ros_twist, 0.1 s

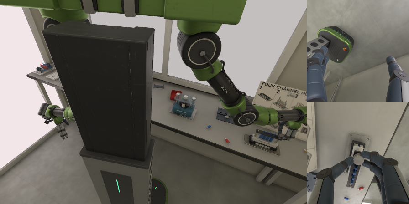R 276 -800 969, -1 0 -100, -100 -6 1, 15, tips 0 -17 144, 12 15 146, -12 15 147. L 195 548 765, -4 -24 -97, 87 47 -15, 126, tips 0 75 145, 12 -74 147, -12 -74 147. Base. Camera -453 -177 1663, 77 13 -63, 19 -98 4

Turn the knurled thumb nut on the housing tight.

right_twist: {linear: {x: 0.000, y: 0.000, z: 0.000}, angular: {x: 0.00, y: -0.01, z: -1.81}}
right_gripper: {position: 0.000}
right_thumb: {thumb_x: 0.000, thumb_y: 0.000, thumb_z: 0.000}
right_index: {index_x: 0.000, index_y: 0.000, index_z: 0.000}
right_middle: {middle_x: 0.000, middle_y: 0.000, middle_z: 0.000}
left_twist: {linear: {x: 0.000, y: 0.000, z: 0.000}, angular: {x: 0.00, y: 0.00, z: 0.00}}
left_gripper: {position: 0.126}
left_thumb: {thumb_x: 0.000, thumb_y: 0.000, thumb_z: 0.000}
left_index: {index_x: 0.000, index_y: 0.000, index_z: 0.000}
left_middle: {middle_x: 0.000, middle_y: 0.000, middle_z: 0.000}
cmd_vel: {linear: {x: 0.000, y: 0.000}, angular: {z: 0.00}}
